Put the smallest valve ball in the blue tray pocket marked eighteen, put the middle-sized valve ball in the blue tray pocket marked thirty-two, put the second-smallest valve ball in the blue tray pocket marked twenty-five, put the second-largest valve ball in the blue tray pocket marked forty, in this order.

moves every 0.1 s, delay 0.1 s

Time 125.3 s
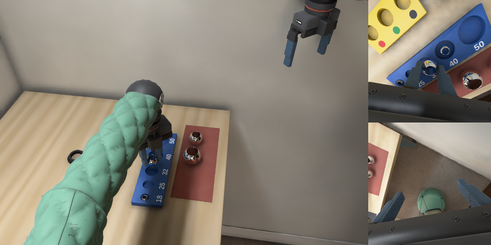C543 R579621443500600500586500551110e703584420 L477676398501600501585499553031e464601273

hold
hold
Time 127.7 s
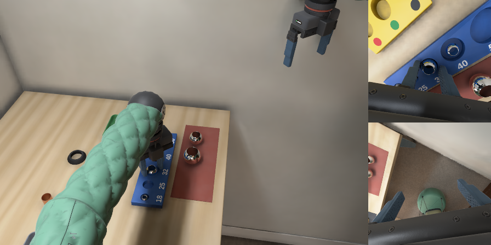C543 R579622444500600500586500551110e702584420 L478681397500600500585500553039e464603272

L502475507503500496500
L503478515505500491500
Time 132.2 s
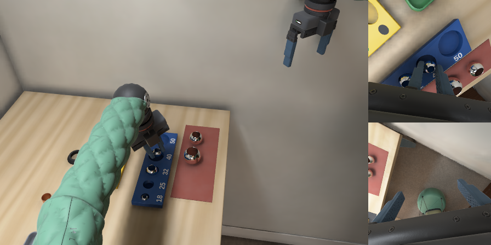C543 R579622444500600500586500551110e702585420 L480678410521597513582475551024e464608275

L494487454493500511500e496483481
R501498499 L494497450492500512500e496487479
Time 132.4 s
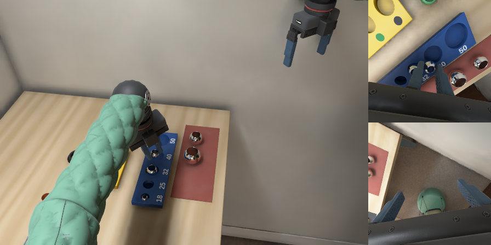C543 R579621444500600500586500551110e703584420 L479674402514599509584484552024e463603268

L495505459493500510500e497495486
L497508474495501507500e499500496
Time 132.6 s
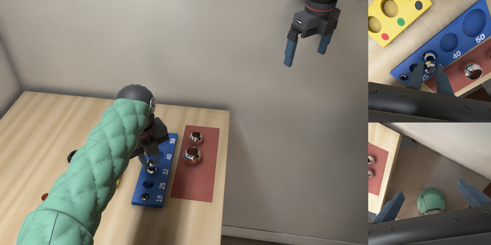C543 R579621443500600500586500551110e702585420 L477674391505600504585494553024e461601263

L499506487497500504500
R502500500 L501501496
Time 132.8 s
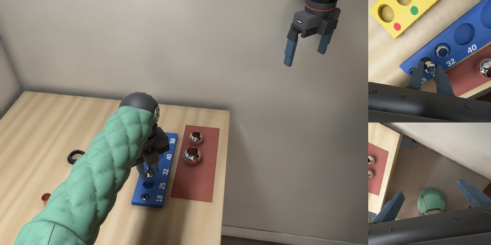C543 R578621443500600500586500551110e702585420 L476676386501600501585499553024e461601261

hold
hold
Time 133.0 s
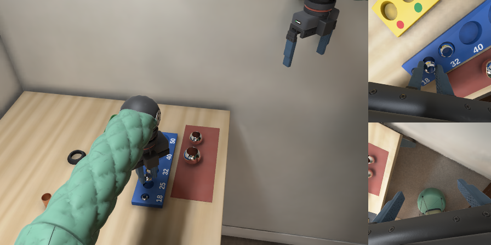C543 R579622444500600500586500551110e702585420 L476677386500600500585500553024e461601261

L502498499
hold
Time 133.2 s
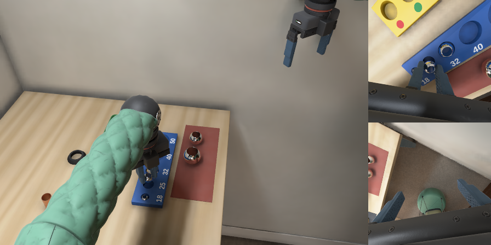C543 R579621443500600500586500551110e702585420 L476677386500600500585500553024e461601261

R501499500
hold
